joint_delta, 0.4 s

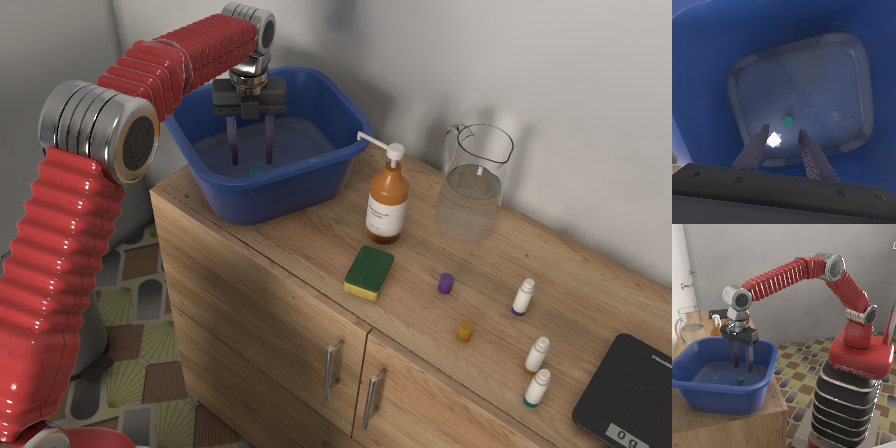R joints 27 43 62 0 75 -27, 648 -317 94, 1 0 -100, 0 -100 0, 54. Camera -373 -304 931, 70 -13 -71, -12 -99 6

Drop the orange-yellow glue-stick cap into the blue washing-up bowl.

R527448471500581473500
